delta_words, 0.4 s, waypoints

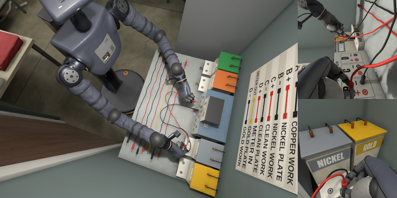R 163 880 -53, 52 82 26, 44 0 -90, 0, tips 15 37 124, 16 60 125, 7 45 63, -10 43 56, -22 41 51. L 231 871 220, 74 56 -37, 31 21 93, 1, tips 16 -36 124, 16 -58 126, 7 -45 62, -10 -43 56, -22 -42 51. Base. Camera 975, -5 97 26, 100 5 0

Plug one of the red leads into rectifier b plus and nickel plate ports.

R right 2 away 1 tipaway 0 close 1t502513496i502487496m500500500r500499500l500500500 L down 3 cw 1 close 1t502487496i502513496m500500500r500500500l500500500 B500500500
